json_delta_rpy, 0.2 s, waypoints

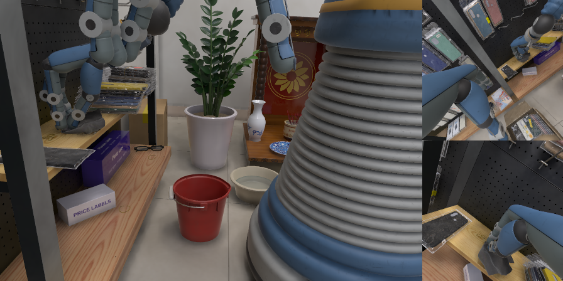R 754 200 488, 22 6 -97, 94 26 23, 0, tips 25 65 198, 37 85 201, 7 82 197, -22 80 194. L 383 486 687, 0 0 -100, -100 0 0, 154, tips 26 17 196, 37 -167 198, 7 -168 200, -22 -169 194. Camera 314 841 712, 14 -93 -35, -99 -16 4

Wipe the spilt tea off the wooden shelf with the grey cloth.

{"right": {"position": {"x": -25.0, "y": 3.3, "z": -1.6}, "rotation": {"roll": -1.5, "pitch": 5.6, "yaw": -0.1}, "thumb": {"thumb_x": 5.2, "thumb_y": 32.5, "thumb_z": -13.8}, "index": {"index_x": -1.0, "index_y": -23.5, "index_z": -9.6}, "middle": {"middle_x": 0.8, "middle_y": -6.1, "middle_z": -2.9}}, "left": {"position": {"x": -0.3, "y": -0.2, "z": 0.2}, "rotation": {"roll": 0.1, "pitch": -0.1, "yaw": 0.0}, "ring": {"ring_x": -0.1, "ring_y": 0.0, "ring_z": 0.0}}}
